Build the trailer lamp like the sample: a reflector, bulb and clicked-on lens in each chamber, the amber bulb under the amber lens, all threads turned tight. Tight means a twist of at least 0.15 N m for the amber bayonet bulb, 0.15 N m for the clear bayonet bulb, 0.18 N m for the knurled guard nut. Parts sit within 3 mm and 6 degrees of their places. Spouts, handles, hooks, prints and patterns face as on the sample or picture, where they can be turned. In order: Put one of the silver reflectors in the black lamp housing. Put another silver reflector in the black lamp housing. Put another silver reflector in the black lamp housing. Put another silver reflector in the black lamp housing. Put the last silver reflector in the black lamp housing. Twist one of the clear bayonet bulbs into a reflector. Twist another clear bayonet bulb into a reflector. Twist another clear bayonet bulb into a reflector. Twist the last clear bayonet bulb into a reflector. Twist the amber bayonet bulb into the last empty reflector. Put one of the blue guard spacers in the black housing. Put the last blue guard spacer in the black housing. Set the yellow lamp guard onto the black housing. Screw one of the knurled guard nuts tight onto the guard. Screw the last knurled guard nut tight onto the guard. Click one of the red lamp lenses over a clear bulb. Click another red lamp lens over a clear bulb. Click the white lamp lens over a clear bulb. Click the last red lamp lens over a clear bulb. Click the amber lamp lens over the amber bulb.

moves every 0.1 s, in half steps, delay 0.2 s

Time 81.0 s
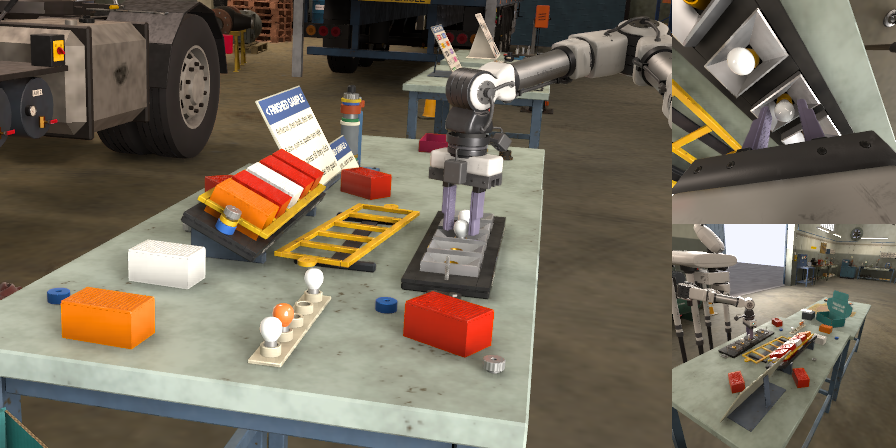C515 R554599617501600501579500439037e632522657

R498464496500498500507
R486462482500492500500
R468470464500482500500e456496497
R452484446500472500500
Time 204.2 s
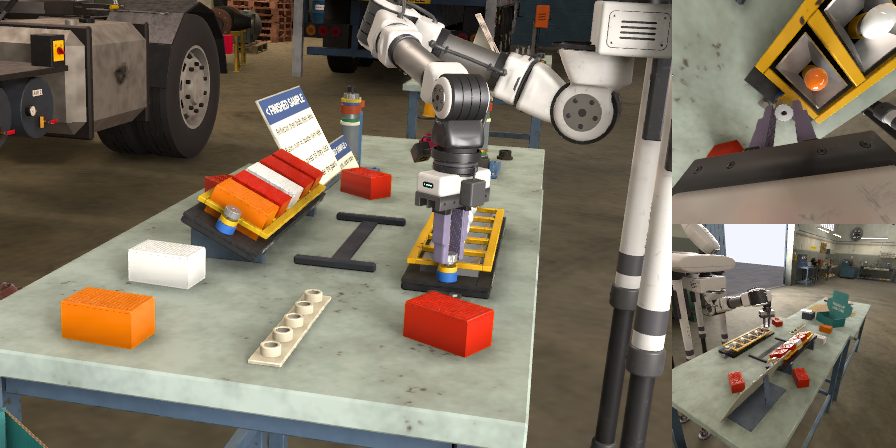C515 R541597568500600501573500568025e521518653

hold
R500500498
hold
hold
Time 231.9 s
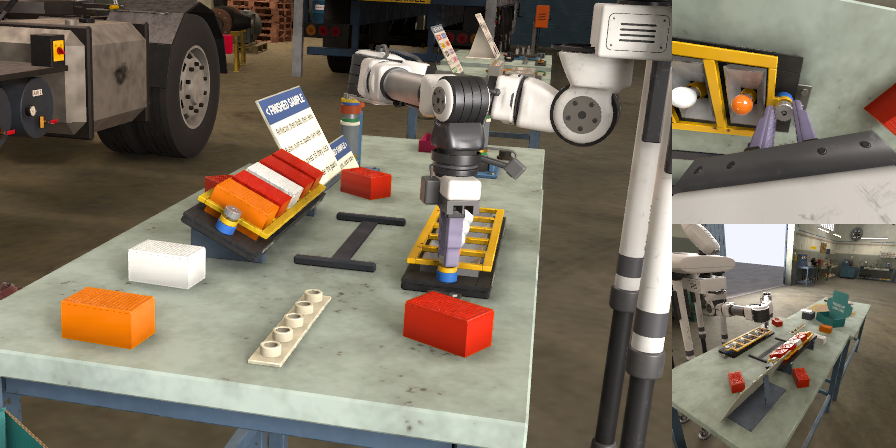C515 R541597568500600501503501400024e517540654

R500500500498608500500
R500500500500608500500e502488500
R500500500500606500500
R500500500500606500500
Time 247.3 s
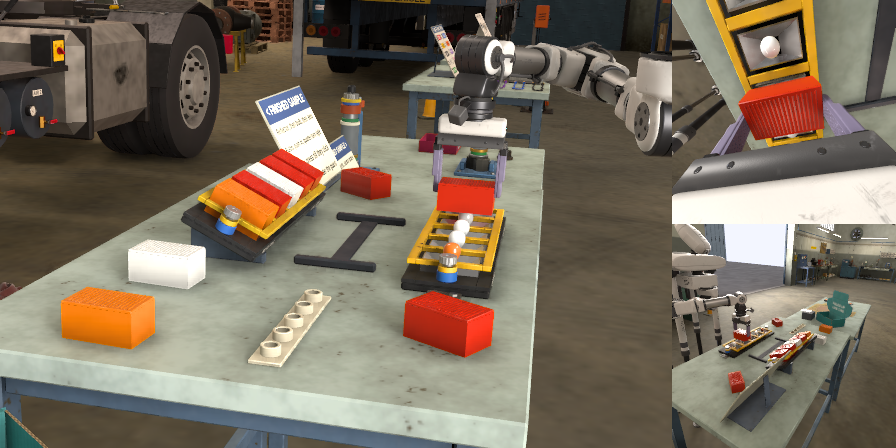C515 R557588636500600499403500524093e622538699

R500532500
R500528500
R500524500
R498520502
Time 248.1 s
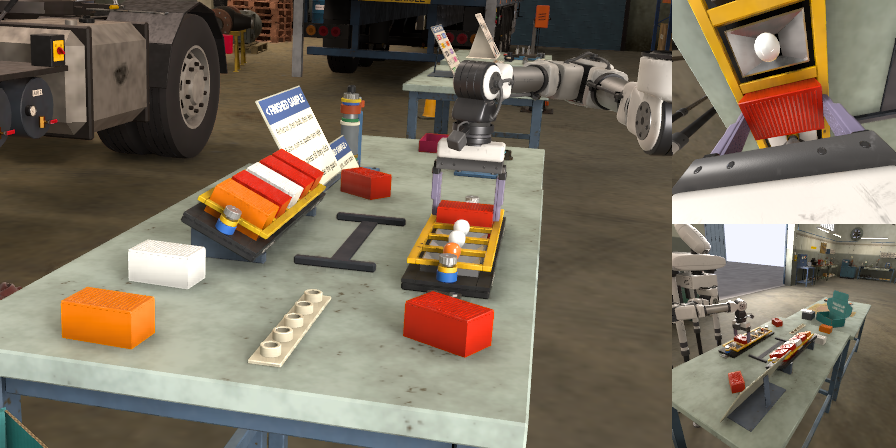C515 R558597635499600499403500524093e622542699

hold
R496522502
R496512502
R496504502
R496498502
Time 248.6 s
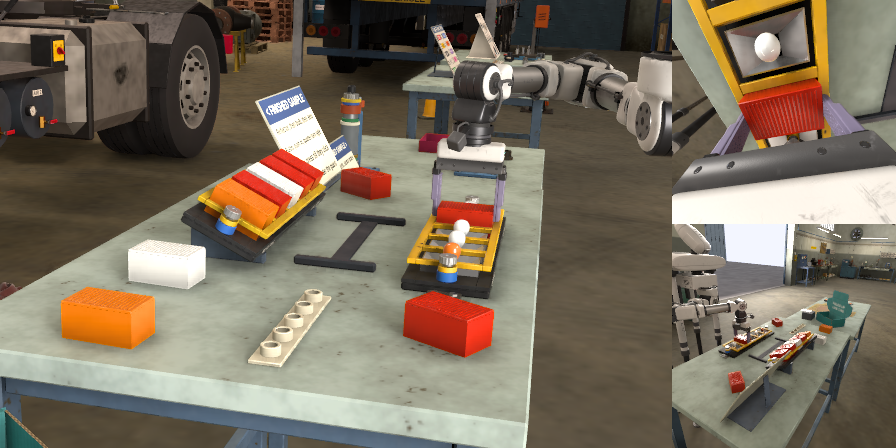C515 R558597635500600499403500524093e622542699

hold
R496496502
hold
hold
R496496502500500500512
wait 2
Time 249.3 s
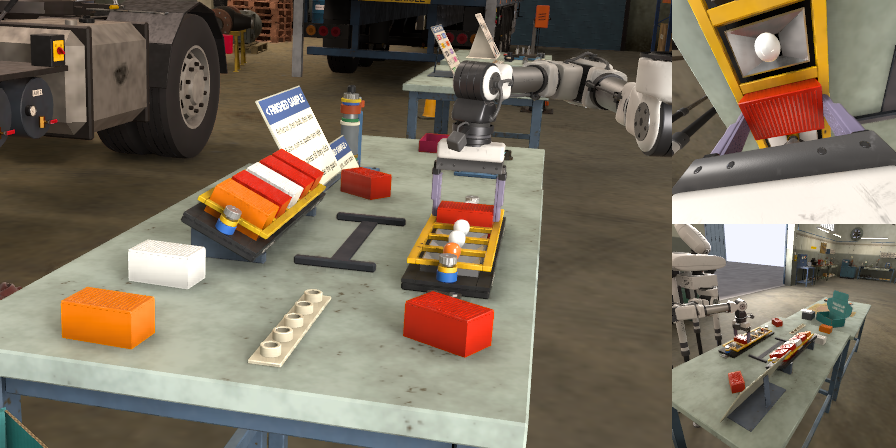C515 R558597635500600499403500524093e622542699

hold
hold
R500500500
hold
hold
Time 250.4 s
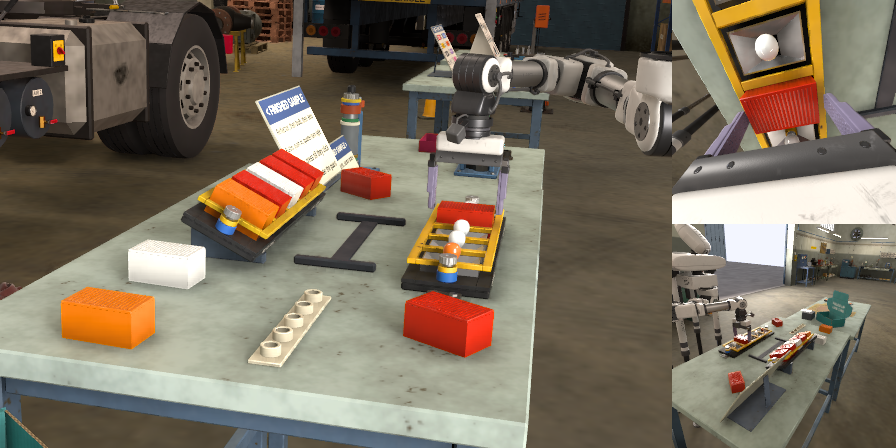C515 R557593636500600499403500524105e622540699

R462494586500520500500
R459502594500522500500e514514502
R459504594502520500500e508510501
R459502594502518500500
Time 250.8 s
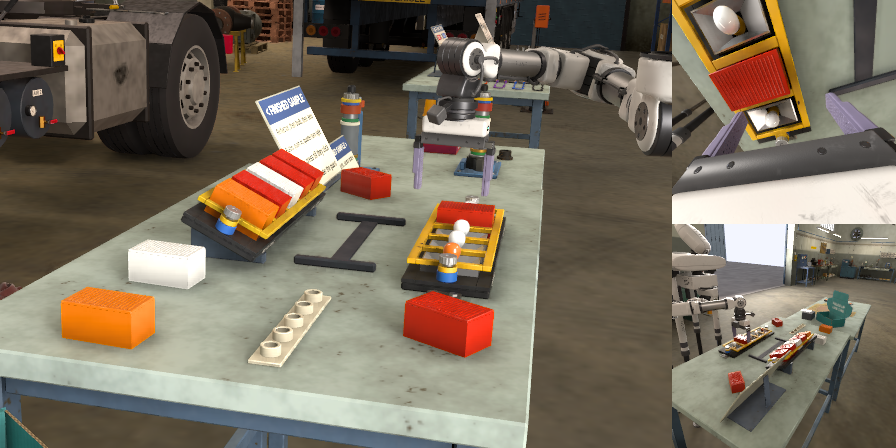C515 R551589650500600499406500534110e626539699

R457500594502516502500
R457502594502516502500
R459504594500518500500
R459504594500518500500
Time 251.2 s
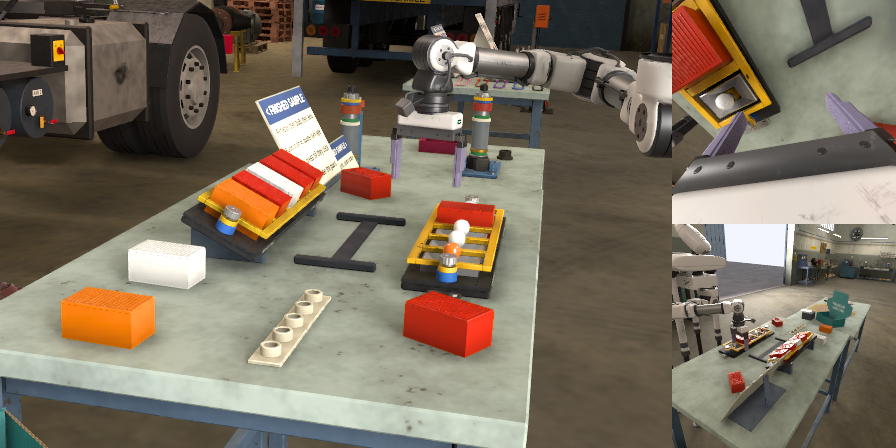C515 R544589668500600499411501546110e627540699

R457502594502518500500
R457502592502520500500
R457502594502520502500
R457504594502518502500
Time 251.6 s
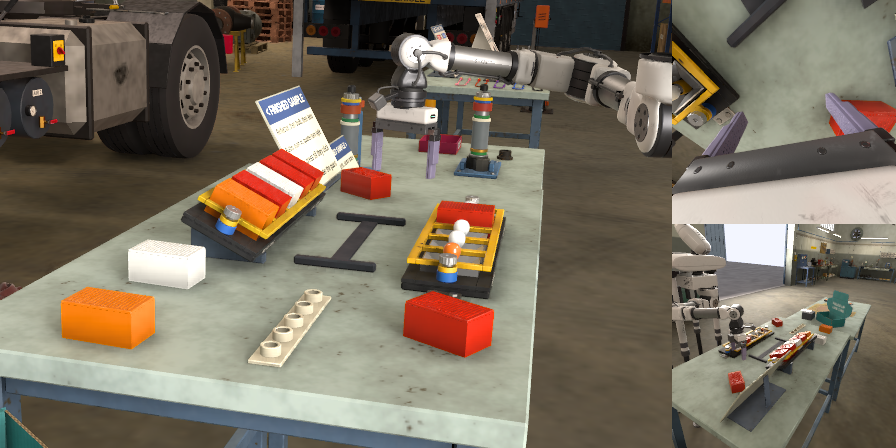C515 R534590691500600499419501558110e623540699

R457502592502518500500
R460502584502518500500
R465502572502516500500
R476502554502512502500
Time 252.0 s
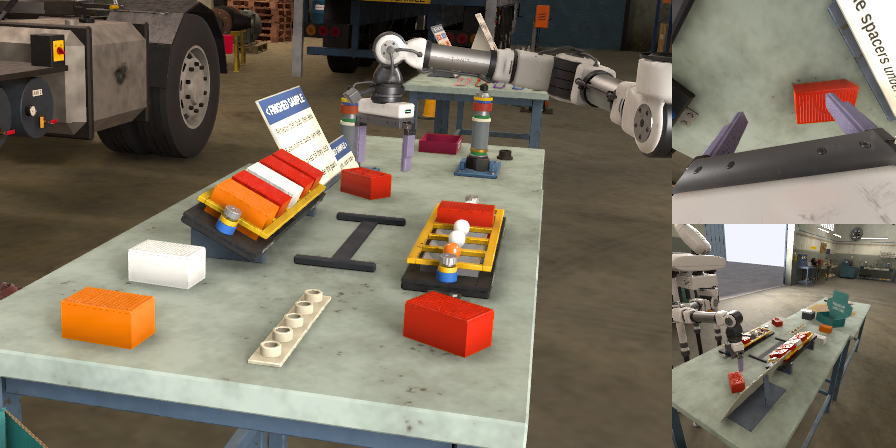C515 R526591709500600499427501568110e613540697

R482502536502506502500
R490500517502504500500
R496500504
R500500500500500500500
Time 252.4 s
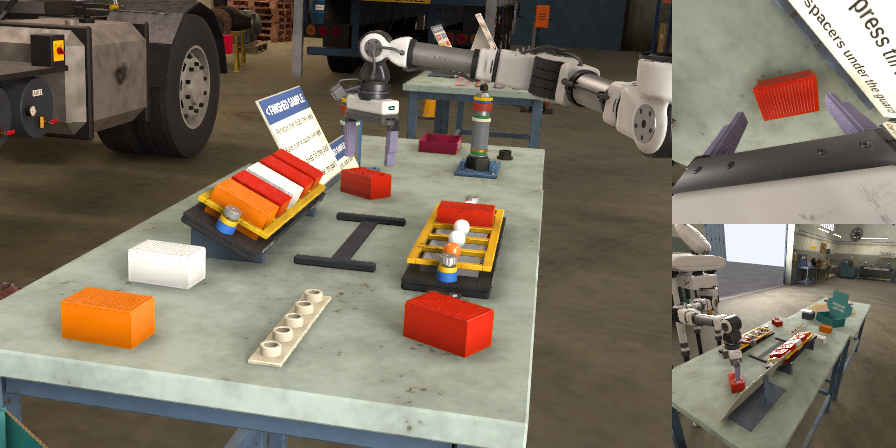C515 R520591724500600499435500576110e605540695

hold
hold
R500514500
R500530500
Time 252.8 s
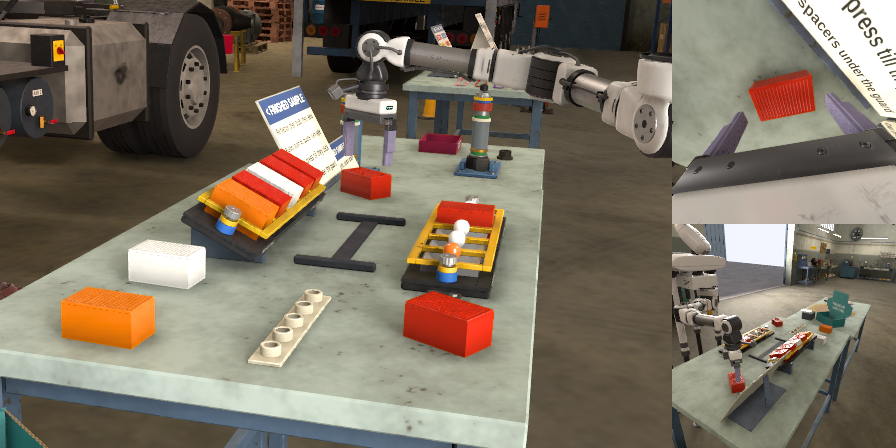C515 R519591725500600500435500576110e604540695

R500538500
R500536500
R500534500
R500528500
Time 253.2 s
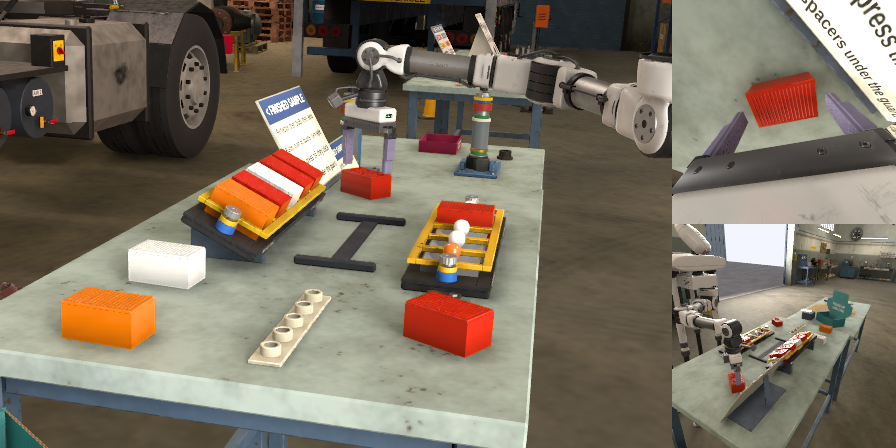C515 R519597725500600500435500576110e604543695

R498516500
hold
hold
R502500500502500500476
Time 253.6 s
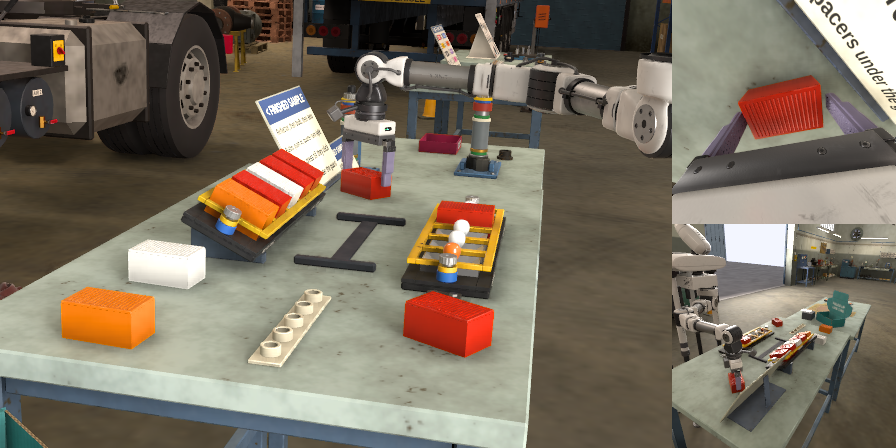C515 R519602725500600500435500576110e604546695

hold
R500500500
hold
hold
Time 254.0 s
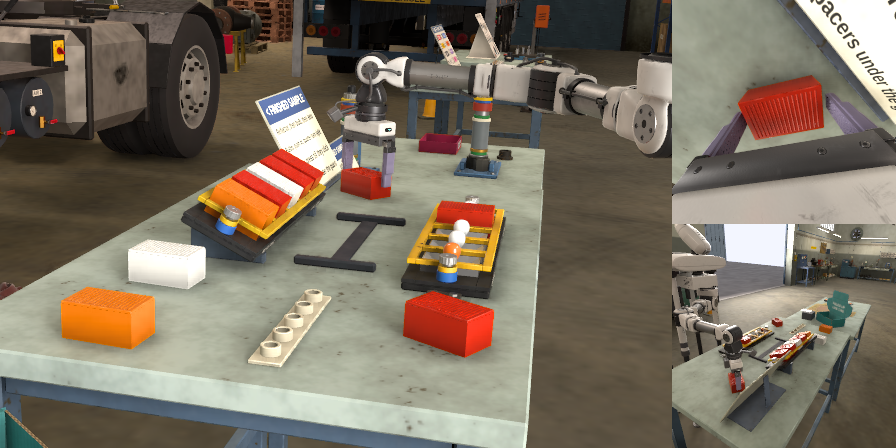C515 R520602725500600501435500576110e605546695

hold
hold
hold
hold
hold
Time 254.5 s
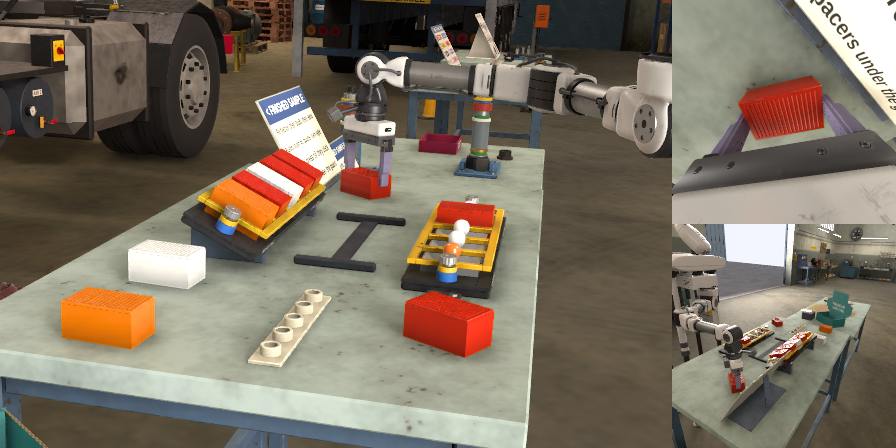C515 R519602725500600501435500576094e605546695

hold
R500500500500500500490
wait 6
R502480498
R505462491500498500500
R523458462500490500500
R540466434500482500500
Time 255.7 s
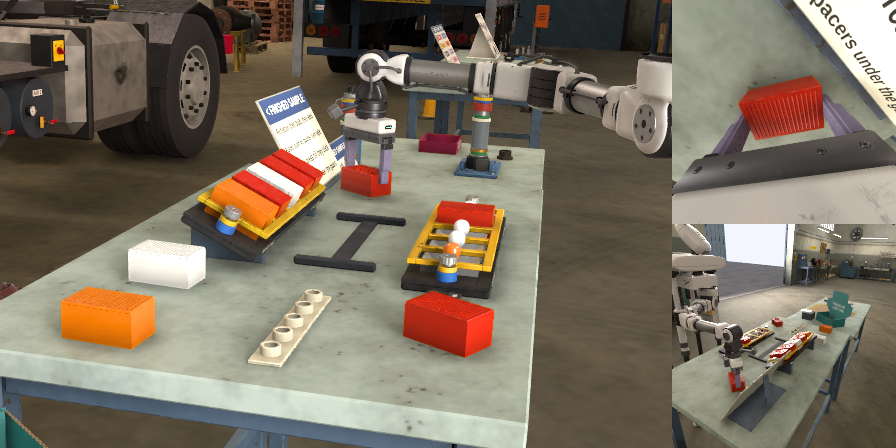C515 R520600724500600501435500576093e605545695

R554472418498478500500
R557476410498478498500e563498513
R557478408498476498500e561496509
R557478408498476500500e556492507
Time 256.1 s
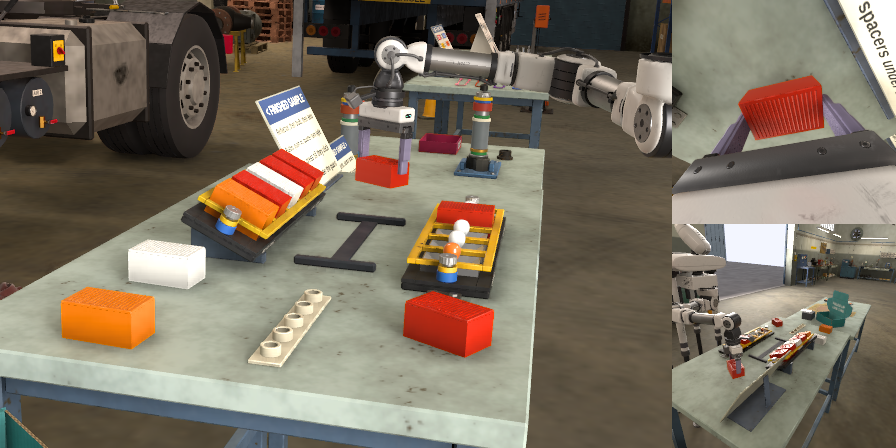C515 R528593710500600501426499567093e616541698

R559478406498478500500
R557478406500480498500
R557482406500480498500
R557484406498478500500
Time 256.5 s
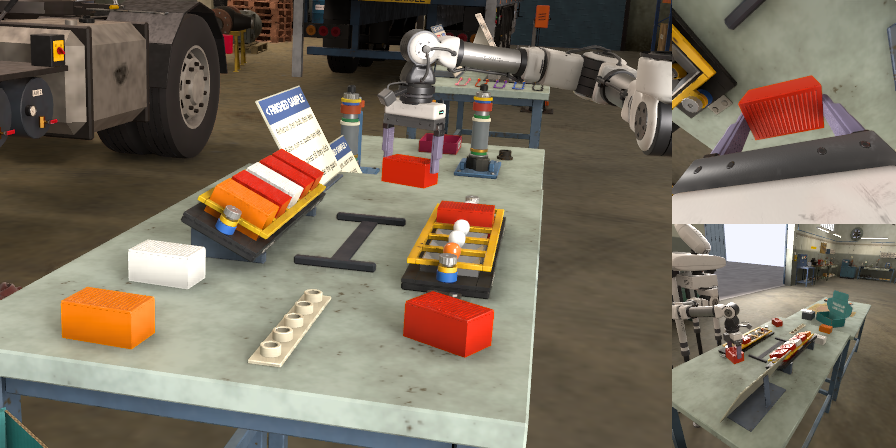C515 R540588690499600501416499553093e628540699

R559486406498476500500
R557488408498474498500
R552492414498474498500
R549496421498478500500
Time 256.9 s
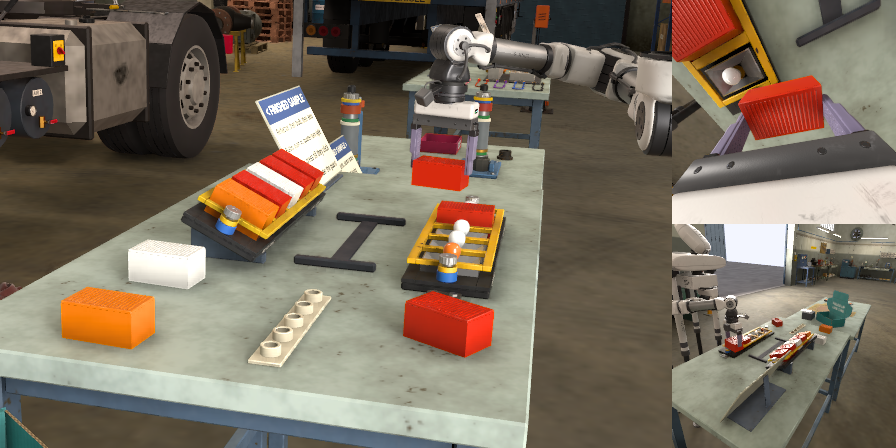C515 R551584672499600501409499541093e636538699

R537498440498486500500
R525500461498490500500
R510500481
hold
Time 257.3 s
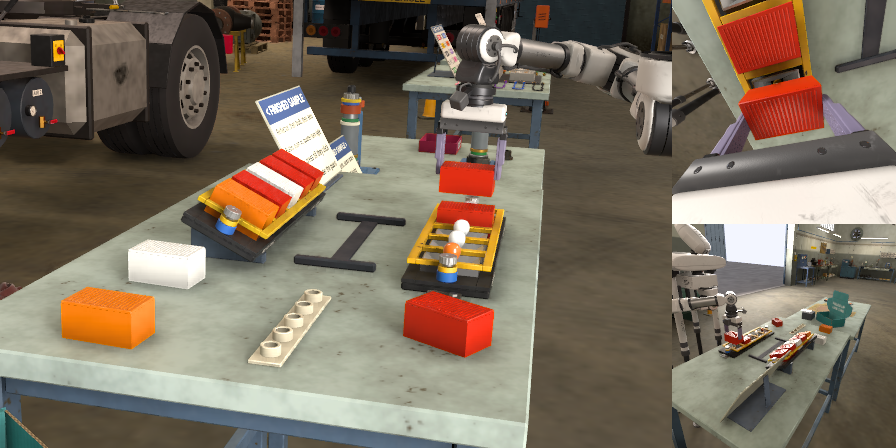C515 R561583656499600500403499526093e639537699

hold
hold
R500510500502500502500
R500522500502498504500
R500530500
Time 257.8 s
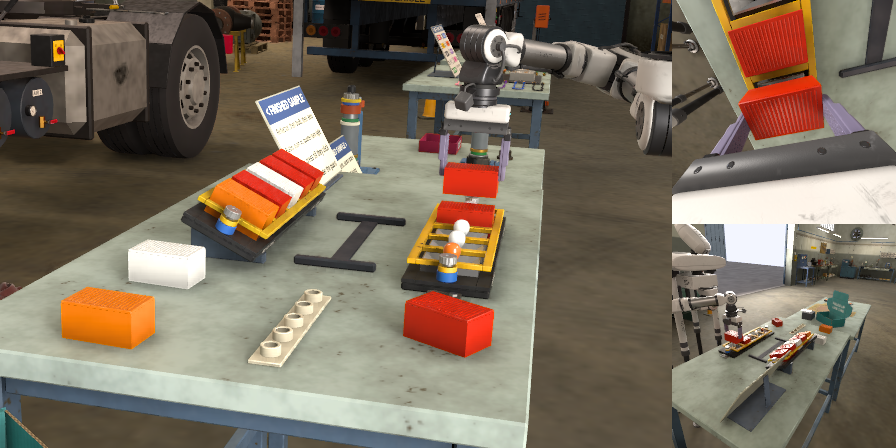C515 R562583653499600499403499524093e639537699

R500532500
R500534500
R500534500
R500532502
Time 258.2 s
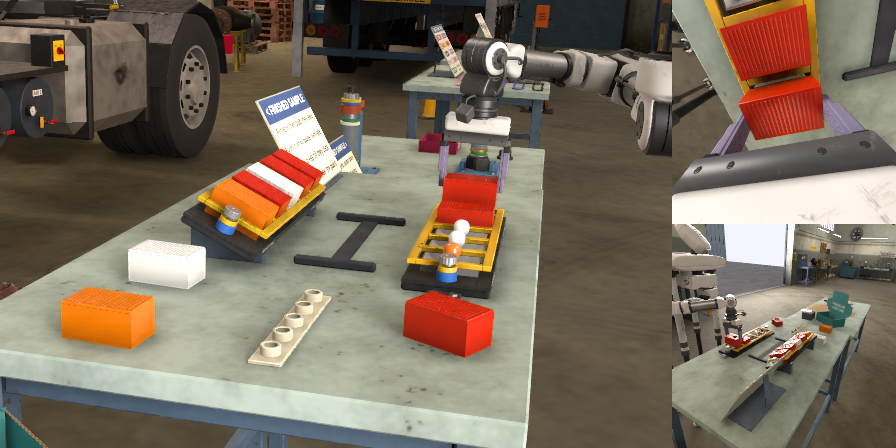C515 R562589653497600500403497523093e640540699

R500528502
R500524500
R498520500
R498524502
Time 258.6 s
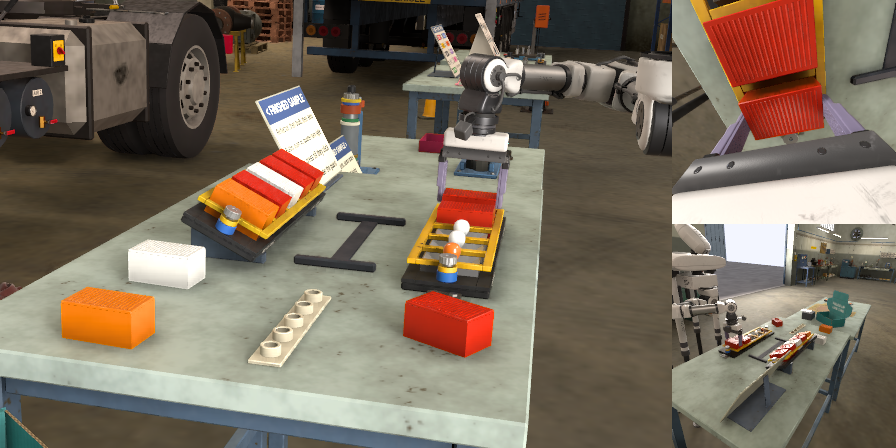C515 R562596653498600500403498523093e641544699

R498530502
R498530502
hold
hold
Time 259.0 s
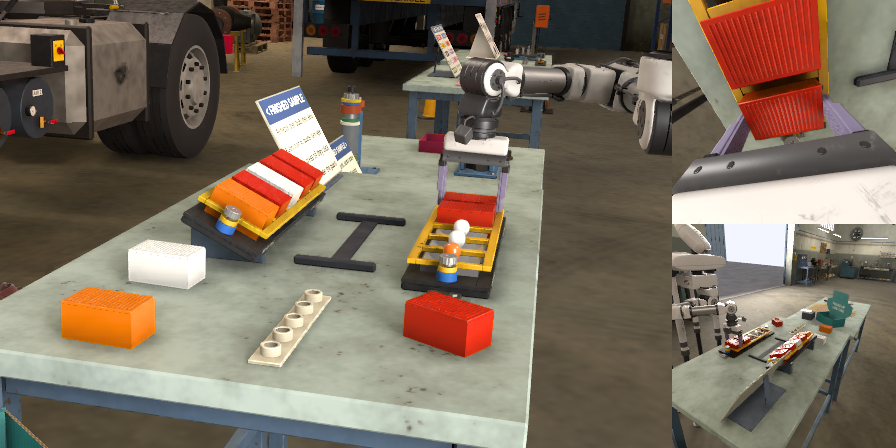C515 R562597653498600500403499523093e640544700

R496520502
R496512502
R498504502
R498498502e504508500
R498496502
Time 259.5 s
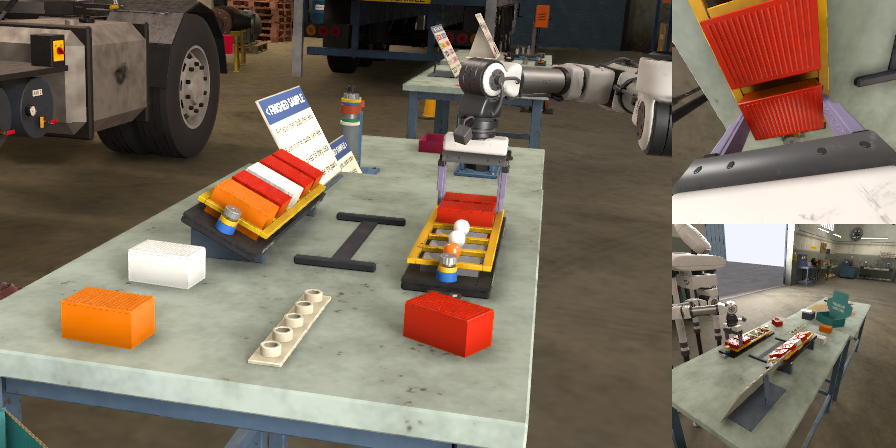C515 R562597653498600500403499523093e640544700

hold
hold
R496496502500502502512
hold
hold
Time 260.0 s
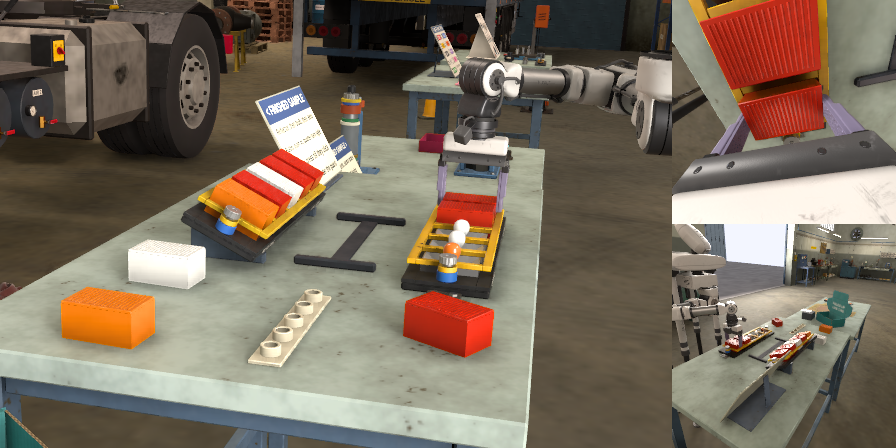C515 R562597653498600500403499523093e640545700

R500498500
hold
hold
hold
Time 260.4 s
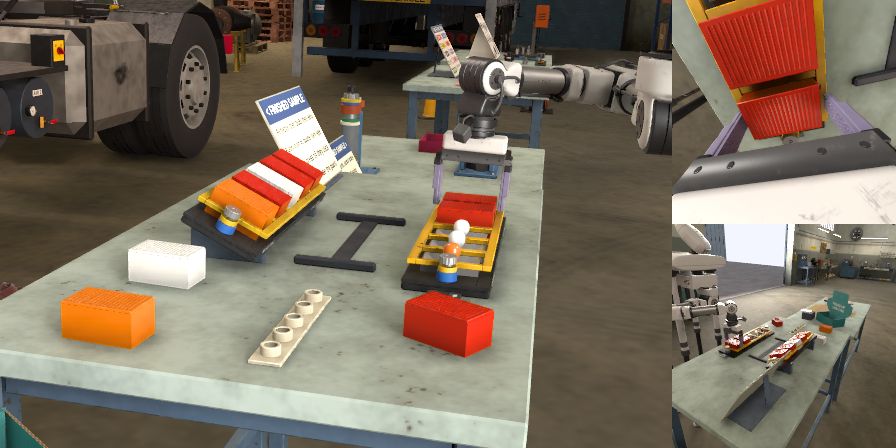C515 R562597653498600500403498524105e640545700

R500490500
R500478500
R500466500
R500460500
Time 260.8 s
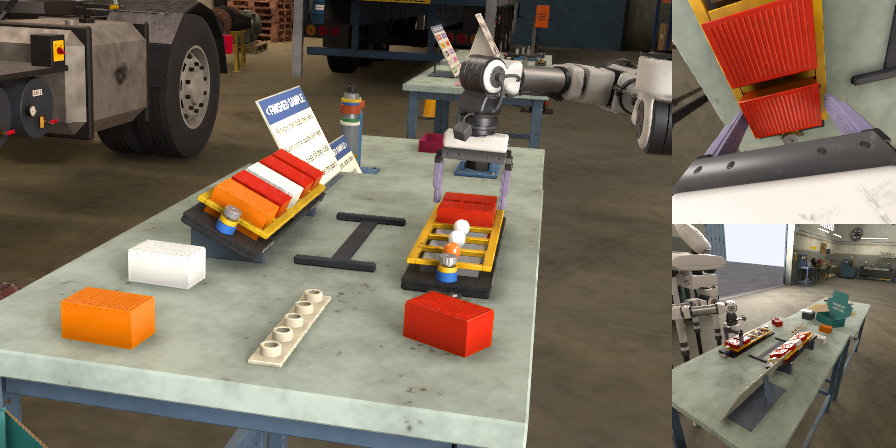C515 R562595653498600500403498524105e640545700

R500466500
R500476498
hold
R500496500
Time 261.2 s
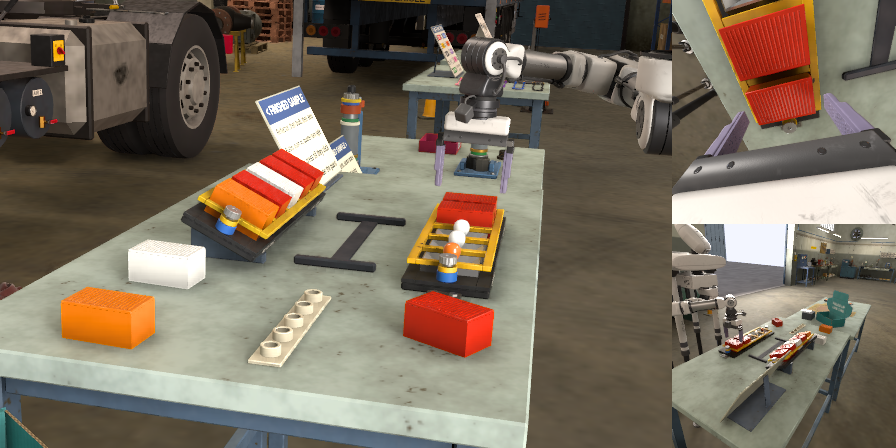C515 R562588653497600500403498524105e640541699

hold
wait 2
B501503500
B501510500
B500517500
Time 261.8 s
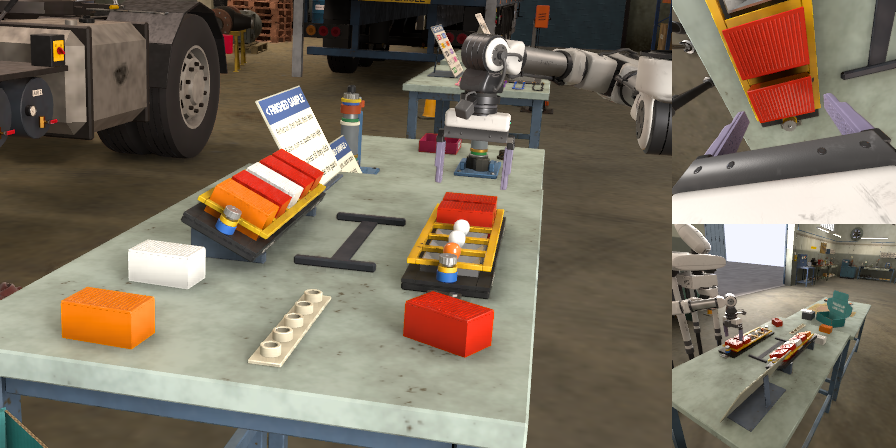C515 R562587653498600500403498524105e640540699

B500523500
B500529501
B500533501
B501537500
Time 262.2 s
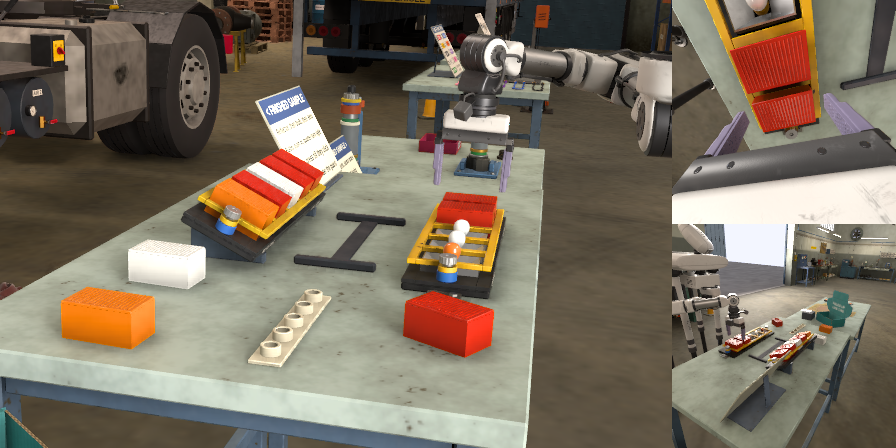C515 R560587647498600500403498524105e638540693

B501539500
B501540500
B500540501
B500538501
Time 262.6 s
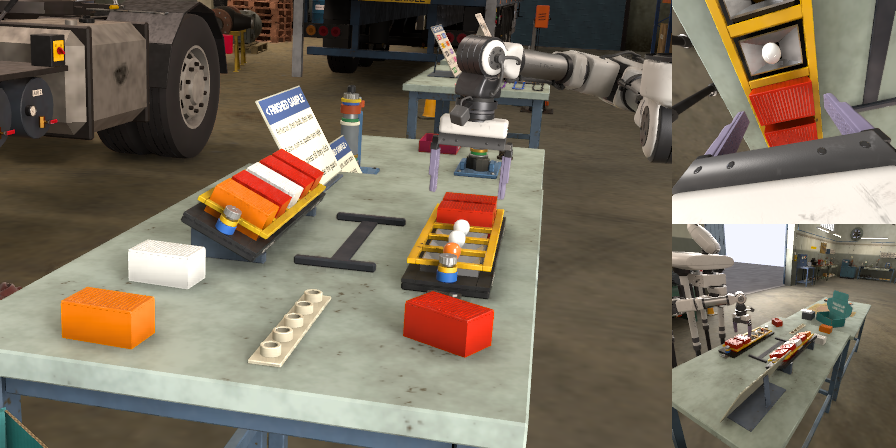C515 R557587632498600500403498524105e635540678

B500535500
B501532500
B501527500
B500521500
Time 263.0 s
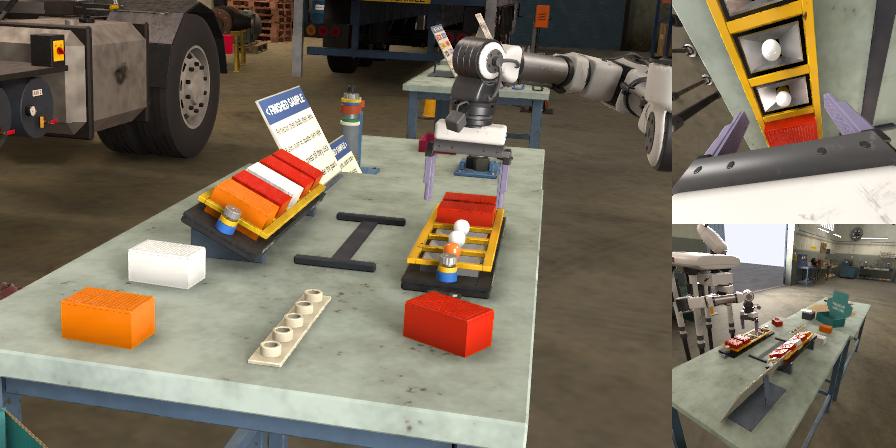C515 R553587617498600500403498523105e631540661

B500515500
B500509500
hold
hold
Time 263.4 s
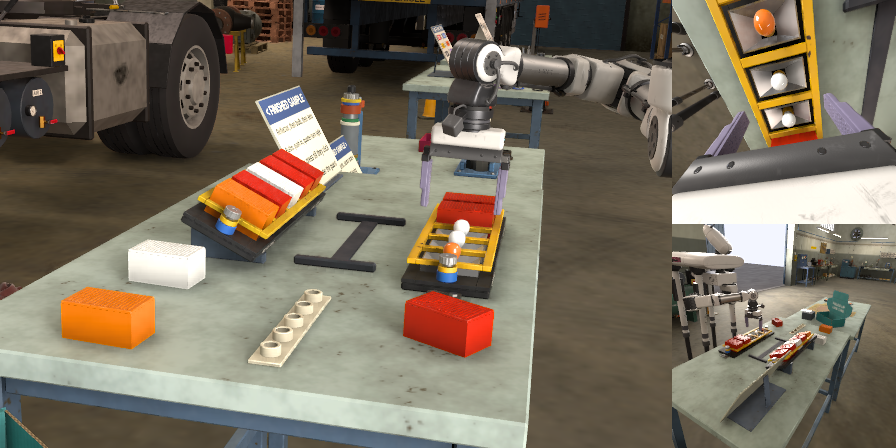C515 R551587605498600500403498523105e628540652

hold
hold
hold
R483498494500494500471
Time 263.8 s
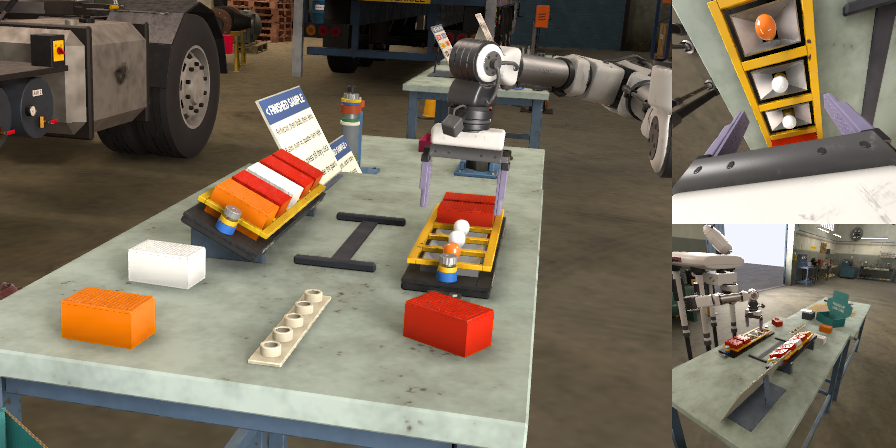C515 R550587605498600500403498523105e628540651

R461496487502486500500
R434496478504476498500
R415494472504470498500
R407492469504466500500
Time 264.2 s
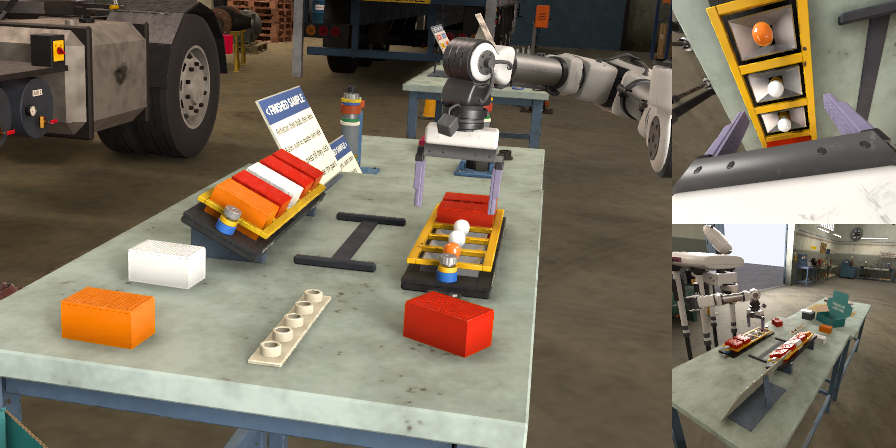C515 R546586604498600500402498519098e623539651

R405492469504466500500
R403492469504466500500
R401492468504464502500
R401492468504464502500
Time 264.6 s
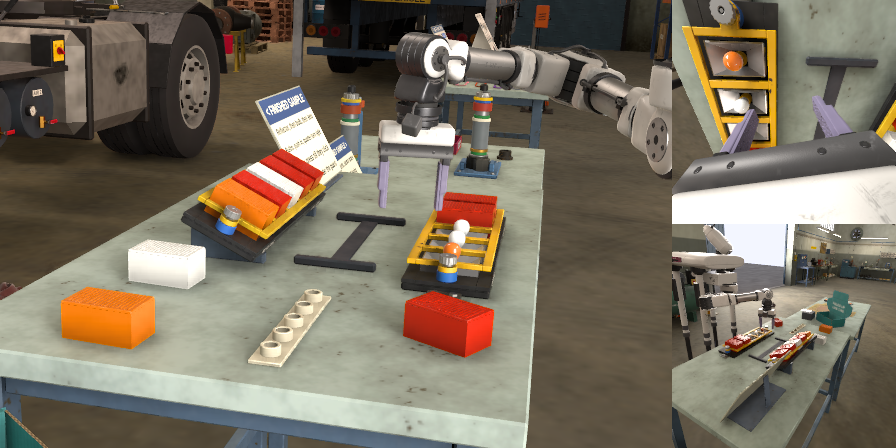C515 R527585597499600503400499494076e600536648

R401492468504466502500
R401492468504466502500
R401492468504464502500
R401492470504464502500
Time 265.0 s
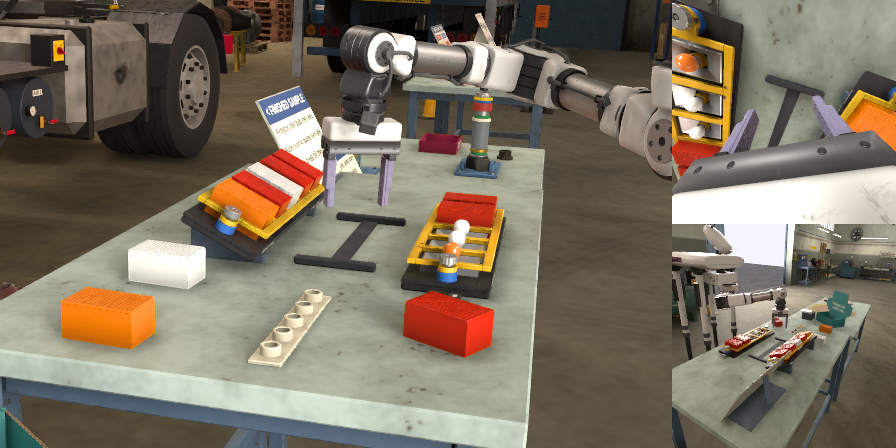C515 R505583591497600505405499468076e580534640

R401492470504466504500
R401492468504466504500
R401492468504466504500
R401492468504466504500
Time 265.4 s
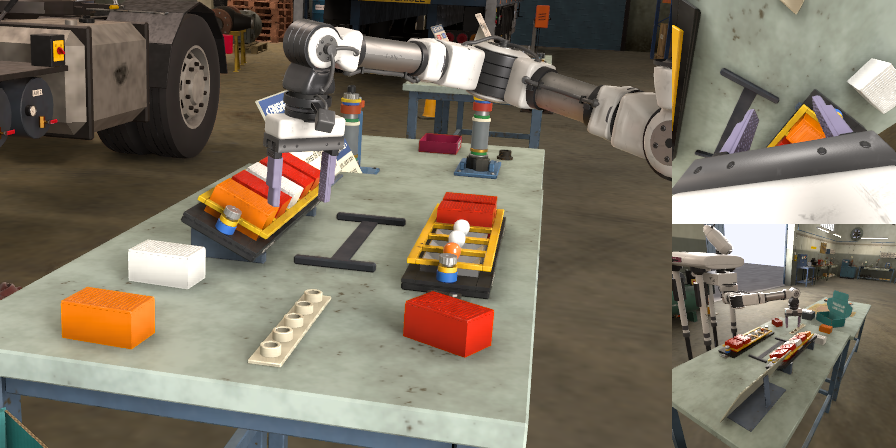C515 R484582584495600507417500445076e563533628

R401492470504466504500
R401494468504468504500
R403500469503470506500
R412508474503470506500
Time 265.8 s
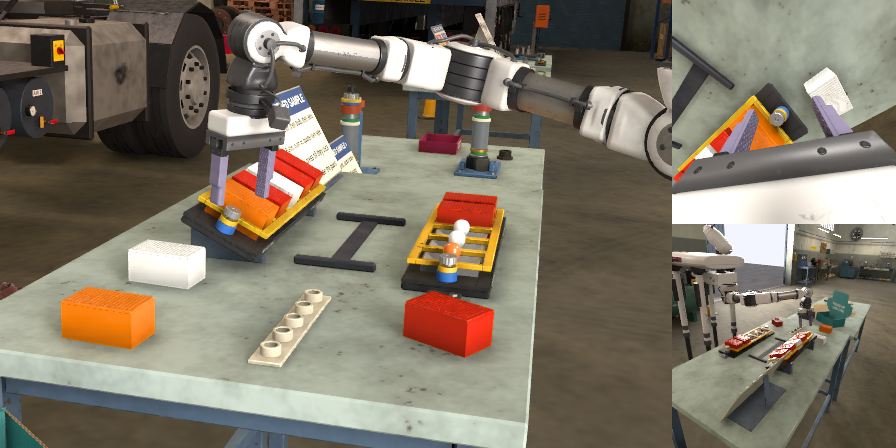C515 R465580578492599507431500427076e548533611

R426518479503468506500
R451532486503468506500
R474544495502470504500
R490542501502478504500
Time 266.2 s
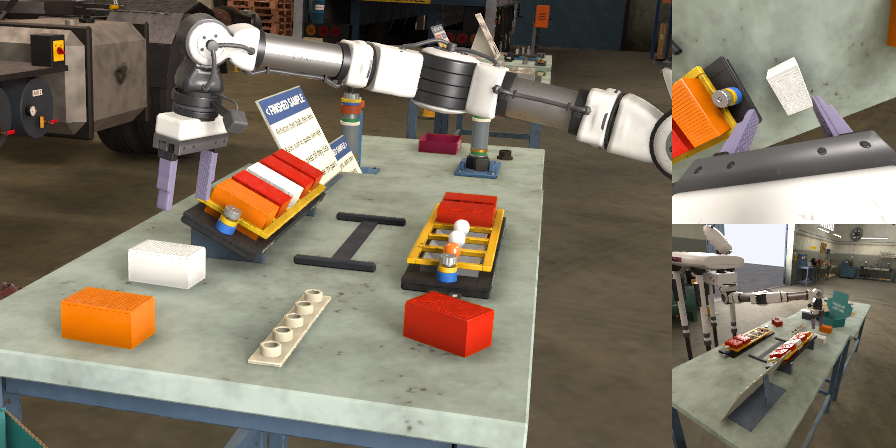C515 R444582571487599507453500412076e538534591

R498534502502486502500
R500518502
R500506502500498502500
R500502500
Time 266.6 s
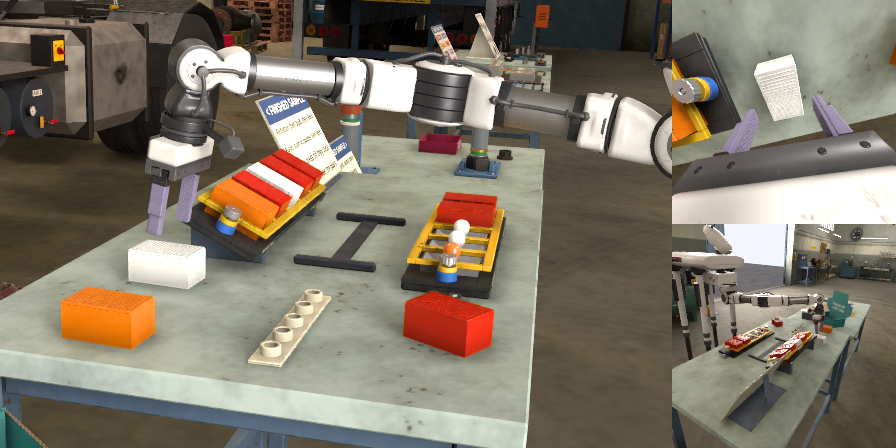C515 R441590571484599506469500405076e537539591

hold
hold
hold
R500514500
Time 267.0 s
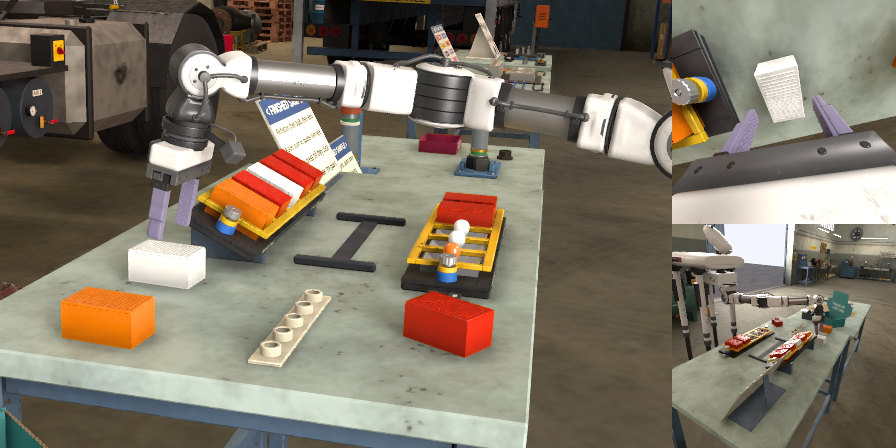C515 R441591571483598505470500405076e537539592

R498530502
R496538502
R496536500
R498534500
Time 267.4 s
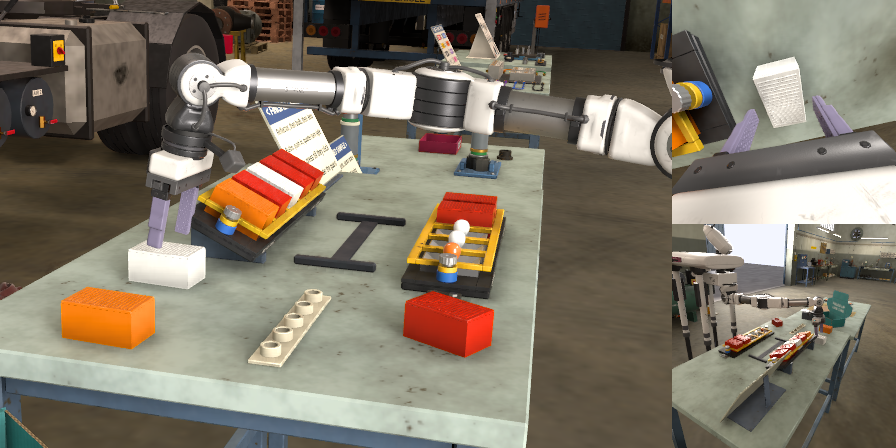C515 R440595571483598506470500405076e537541592

R498528502
R498516502
hold
hold
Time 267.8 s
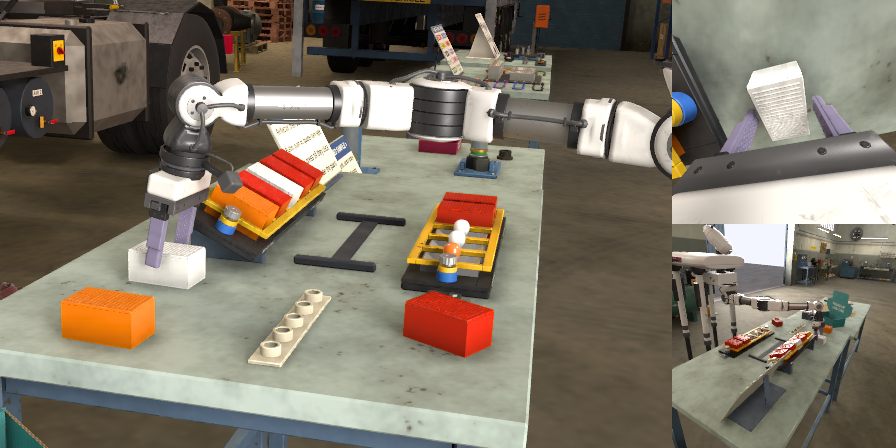C515 R440602571483598505470500405076e537545591

R500500500500500498474
hold
R500500500500500500500
hold
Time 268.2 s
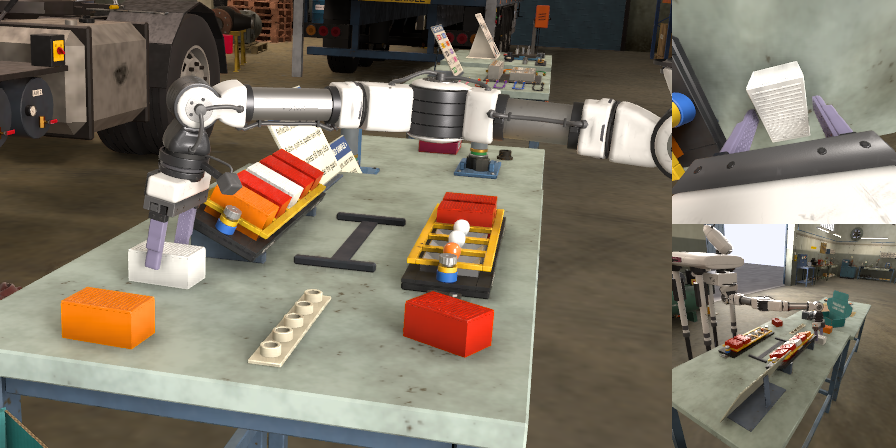C515 R440602571484599505470500405076e536545591

hold
hold
hold
hold
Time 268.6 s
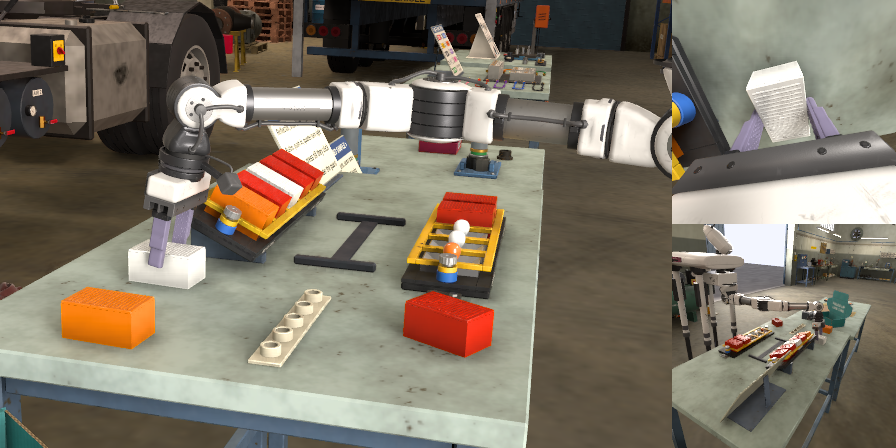C515 R440602571484599505470500405058e536545591

hold
R500500500500500500490
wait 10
R502500500
hold
hold
hold
R502482498
R506460501
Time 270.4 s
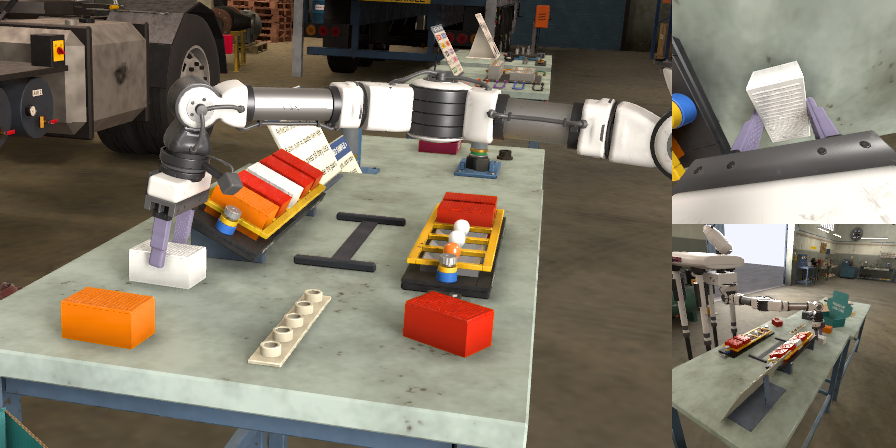C515 R440602571484599505470500405057e537545591

R519434506
R533418512
R544412517500498500500
R552412522
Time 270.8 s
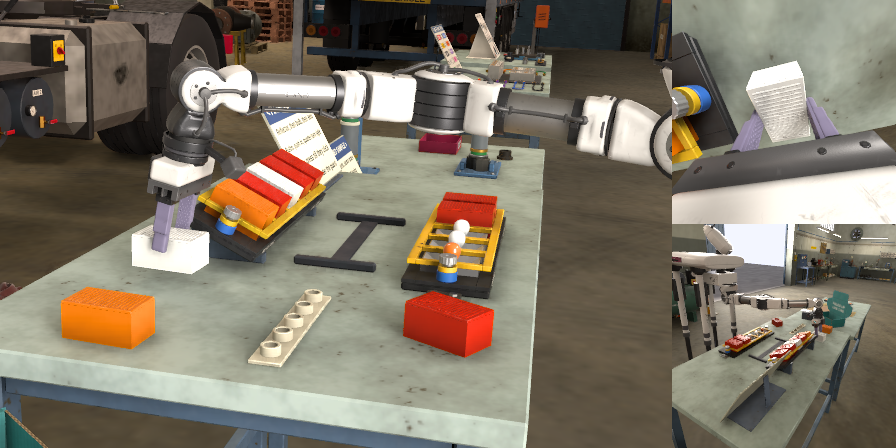C515 R442594571484598506470500405057e538541594

R563422528500498498500e541468563
R577436533e548476572
R588456537e561480582
R594472539498498498500e569484583
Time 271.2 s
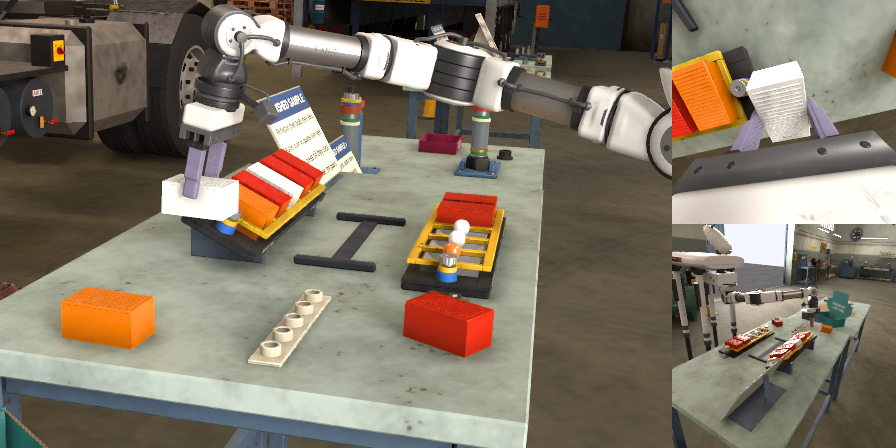C515 R453576576483598506471500404057e545532606

R598488542
R598496544500498498500
R600500544
R600502542
